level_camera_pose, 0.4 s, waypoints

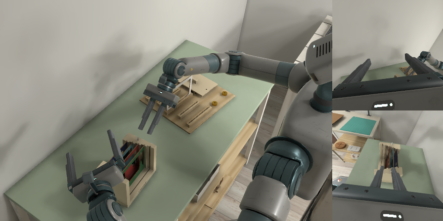R -40 1009 936, -40 68 -62, -84 -1 54, 30. L -192 815 681, -29 11 95, 86 -41 32, 128. Base. Camera 1223, 3 70 72, 100 -4 0
R490752484460568438416499554030 L452704420471511595586459532128 B500500500

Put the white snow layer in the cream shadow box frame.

R505751521457569441419500559030
